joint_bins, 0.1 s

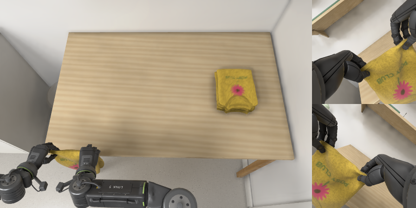R joints 95 43 -96 135 35 -80 98, 484 -63 1034, 29 16 -94, 95 5 30, 3, tips 15 32 104, 19 48 107, 4 47 105, -11 41 103, -23 41 92. L joints 95 44 -96 135 35 -79 98, 483 64 1034, 29 -17 -94, -95 5 -30, 2, tips 15 -33 103, 19 -49 106, 3 -48 106, -11 -40 103, -23 -42 92. Torso joints 713. Base. Camera 292 -361 1952, 40 6 -91, 6 -100 -4

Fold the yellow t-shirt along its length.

128 128 128 128 128 128 128 0 128 128 128 128 128 128 128 128 128 128 128 128 128 128 128 128 128 128 128 128 128 128 0 128 128 128 128 128 128 128 128 128 128 128 128 128 128 128 128 128 128 128
